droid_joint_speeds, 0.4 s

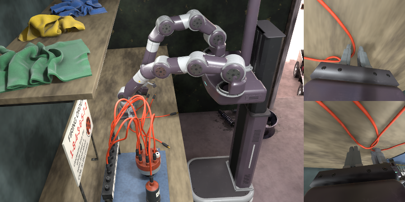R joints -8 49 33 80 -68 -13 42, 539 -80 886, 36 25 -90, -58 81 0, 1. L joints -13 84 2 50 0 43 -70, 578 65 832, 0 0 -100, 99 12 0, 23. Torso joints 816. Base. Camera 409 1219 1831, 2 -81 -58, -100 2 -6

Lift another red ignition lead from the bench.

[0.00, 0.02, -0.03, 0.01, -0.02, 0.00, 0.02, 0.94, -0.01, 0.05, -0.01, -0.05, -0.02, 0.00, 0.00, 0.75, 0.000, 0.000, 0.000, 0.000]
